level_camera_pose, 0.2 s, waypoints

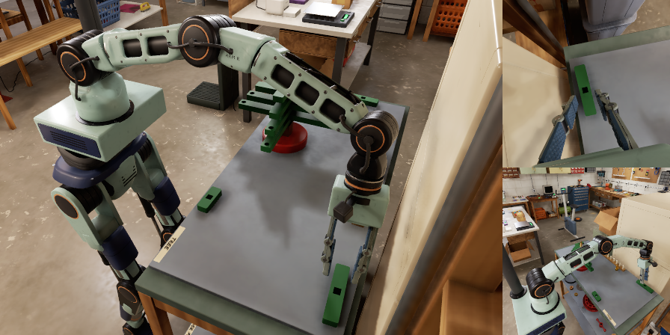R 172 626 441, -10 96 -25, -94 -1 34, 42. Base. Camera 707, -1 64 77, 100 1 0
R543657360490596475406499534042 B500500500

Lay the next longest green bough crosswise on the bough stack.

R544658360491596474406500534042
